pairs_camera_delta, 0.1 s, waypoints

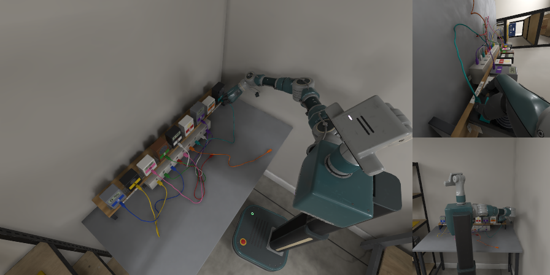R 121 -239 1348, -58 12 81, -49 74 -46, 0, tips 17 36 124, 17 57 126, 7 45 63, -10 43 56, -22 42 51. Base. Camera 1119, 0 -55 -83

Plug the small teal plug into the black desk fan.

position x=-4 y=-2 z=+1 rotation rx=+1.0 ry=+0.2 rz=+0.3 thumb thumb_x=+2 thumb_y=+31 thumb_z=-15 index index_x=+6 index_y=-32 index_z=-18 middle middle_x=+0 middle_y=+0 middle_z=+0 ring ring_x=+0 ring_y=+0 ring_z=+0 little little_x=+1 little_y=-1 little_z=+1 | base forward=+0 left=+1 turn_left=+0.0
